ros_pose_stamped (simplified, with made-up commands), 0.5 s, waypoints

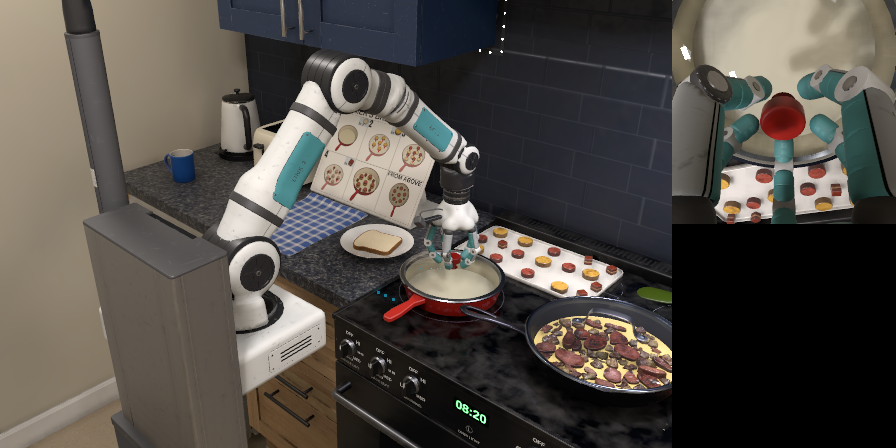R 625 -55 95, 0 0 -100, 94 33 0, 45, tips 0 -29 147, 29 -9 147, 18 25 147, -18 25 147, -29 -9 147. Base. Camera -530 -848 872, 63 64 -44, 71 -71 -2
pose: {position: {x: 0.6251, y: -0.0551, z: 0.0955}, orientation: {x: -0.578, y: -0.816, z: 0.001, w: 0.000}}
gripper: {position: 0.0451}
thumb: {thumb_x: 0.0000, thumb_y: -0.0290, thumb_z: 0.1469}
index: {index_x: 0.0290, index_y: -0.0091, index_z: 0.1470}
middle: {middle_x: 0.0183, middle_y: 0.0253, middle_z: 0.1467}
ring: {ring_x: -0.0184, ring_y: 0.0253, ring_z: 0.1467}
little: {little_x: -0.0290, little_y: -0.0091, little_z: 0.1470}
base: {forward: 0.0000, left: 0.0000, turn_left: 0.000}

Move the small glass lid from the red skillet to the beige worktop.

pose: {position: {x: 0.6251, y: -0.0551, z: 0.0954}, orientation: {x: -0.578, y: -0.816, z: 0.001, w: 0.000}}
gripper: {position: 0.0182}
thumb: {thumb_x: 0.0000, thumb_y: -0.0226, thumb_z: 0.1465}
index: {index_x: 0.0183, index_y: -0.0055, index_z: 0.1464}
middle: {middle_x: 0.0137, middle_y: 0.0190, middle_z: 0.1467}
ring: {ring_x: -0.0137, ring_y: 0.0190, ring_z: 0.1467}
little: {little_x: -0.0213, little_y: -0.0066, little_z: 0.1470}
base: {forward: -0.0001, left: -0.0001, turn_left: 0.000}
